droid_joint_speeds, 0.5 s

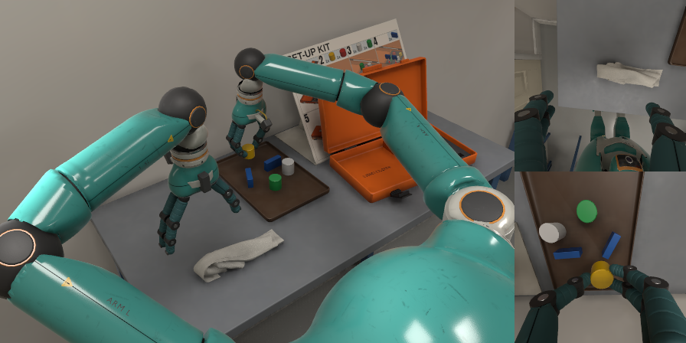R joints 124 53 -71 64 91 -96 -50, 669 -183 91, 13 0 -99, 3 100 1, 23, tips 0 -20 145, 12 21 146, -12 19 146. L joints 144 64 -77 108 -60 98 -12, 428 100 170, 0 0 -100, 0 -100 0, 126, tips 0 75 145, 12 -74 147, -12 -74 147. Torso joints 334. Base. Camera -138 377 744, 65 -47 -60, -62 -79 -5

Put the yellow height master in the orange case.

[-0.09, 0.71, 0.07, 0.76, 0.21, -0.08, 0.10, 0.94, 0.000, 0.012, -0.008, 0.000, -0.010, -0.006, 0.000, -0.010, -0.006, 0.02, 0.00, 0.01, -0.01, 0.01, 0.01, 0.00, 0.00, 0.000, 0.000, 0.000, 0.000, 0.000, 0.000, 0.000, 0.000, 0.000, -0.006, 0.000, 0.000, 0.000]
